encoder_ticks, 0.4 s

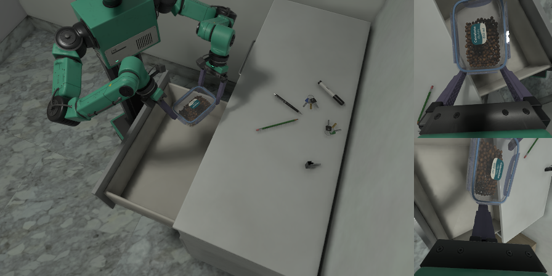R joints 69 39 -46 107 -112 95 -51, 472 -49 326, 41 28 -87, 86 20 47, 0. L joints 56 47 -36 121 85 -99 160, 466 114 305, 16 -39 -91, -98 -16 -11, 80. Torso joints 757. Camera 968 -284 1208, -36 28 -89, 61 79 0
2828,2488,1524,3262,779,3132,1465,0,2684,2579,1635,3420,3013,916,3863,80,757

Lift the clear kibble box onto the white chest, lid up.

2855,2402,1489,3188,737,3107,1468,0,2688,2591,1652,3350,3028,921,3783,80,757
